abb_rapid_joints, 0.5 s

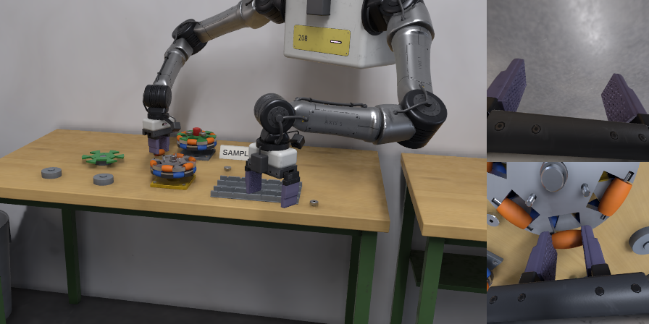R joints 24 70 -60 106 60 -63 118, 358 -428 103, 0 0 -100, 99 15 0, 33. L joints 44 37 -46 86 54 -98 32, 563 289 210, 0 0 -100, 0 100 0, 94. Torso joints 530. Base. Camera 1379 1083 645, -65 -70 -31, -74 67 2
T_ROB_R: MoveAbsJ [23.6,70.5,-60.4,105.9,60.1,-63.3,118.2], vmax, fine, tool0;
T_ROB_R: g_MoveTo 32.7;
T_ROB_L: MoveAbsJ [44.2,36.8,-45.9,85.5,53.7,-97.6,32.1], vmax, fine, tool0;
T_ROB_L: g_MoveTo 94.0;
Set_torso [530.1];
Set_base [0.0,0.0,0.0];

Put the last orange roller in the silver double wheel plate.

T_ROB_R: MoveAbsJ [23.0,69.4,-60.8,104.5,59.1,-62.4,118.1], vmax, fine, tool0;
T_ROB_R: g_MoveTo 21.7;
Set_base [0.0,0.1,0.0];
